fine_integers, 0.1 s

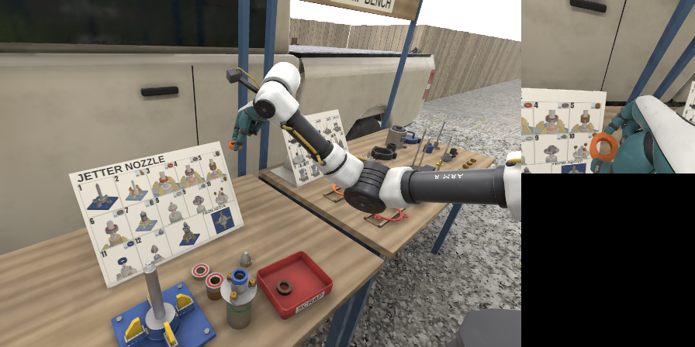R 531 -555 1116, 36 10 -93, 26 -97 0, 22, tips 16 21 124, 15 70 126, 7 45 65, -10 42 57, -22 41 52. Base. Camera 441 110 1377, 2 -88 -47, -100 -5 5
53090,-55532,111643,-30108,-3989,-5869,2164,1611,2073,12425,1488,7002,12561,660,4472,6508,-987,4214,5698,-2201,4149,5201,0,0,0

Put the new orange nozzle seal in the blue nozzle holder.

53084,-55717,111616,-30092,-3972,-5889,667,1668,2752,12322,1580,6269,12398,662,4471,6464,-996,4213,5690,-2171,4149,5216,239,2702,-55
